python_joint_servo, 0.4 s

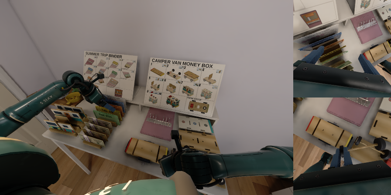R joints 70 27 -103 132 -145 78 73, 316 -5 92, 37 28 -89, 62 -78 1, 11. L joints 22 66 -15 109 -101 77 -13, 469 346 185, 38 -31 -87, -60 -80 2, 110. Torso joints 394. Base. Head 16 39. Camera 112 24 573, 75 22 -62, 28 -96 0
right.servo_j([1.216, 0.474, -1.801, 2.307, -2.533, 1.357, 1.275])
right.gripper.move(0.011)
left.servo_j([0.381, 1.152, -0.253, 1.899, -1.767, 1.343, -0.222])
left.gripper.move(0.110)
torso.move(0.394)
base.move(0.000, 0.000, 0.000)
head.move(0.283, 0.674)

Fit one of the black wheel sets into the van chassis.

right.servo_j([1.278, 0.506, -1.826, 2.286, -2.433, 1.159, 0.982])
right.gripper.move(0.000)
head.move(0.282, 0.675)
